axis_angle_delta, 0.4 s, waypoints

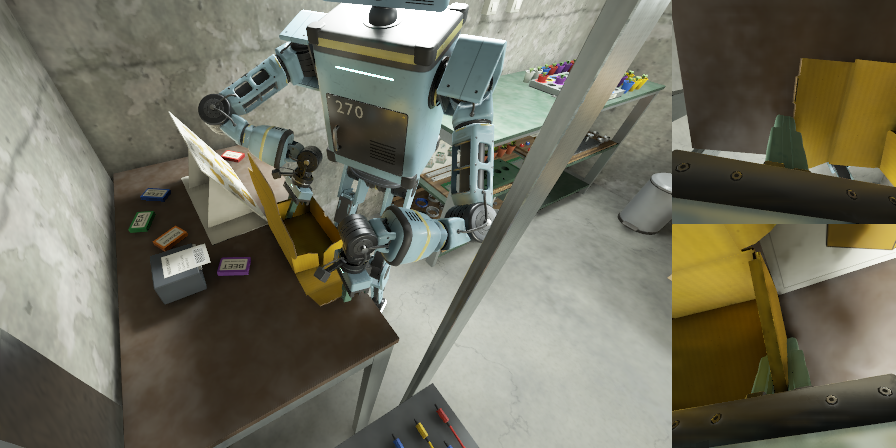R 297 -156 24, 38 -21 -90, -49 -87 0, 9. L 483 187 51, 9 -3 -100, -60 -80 -3, 0. Base. Camera 870 388 719, -62 -38 -69, -54 84 2

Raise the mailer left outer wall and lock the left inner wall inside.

right position: 0.1 0.0 -0.5; rotation: -0.46 -0.85 0.25 1.8; gripper: 0.0
left position: -2.4 -4.3 3.0; rotation: -0.83 -0.55 -0.03 6.0; gripper: 0.0
base: 0.0 0.0 0.0
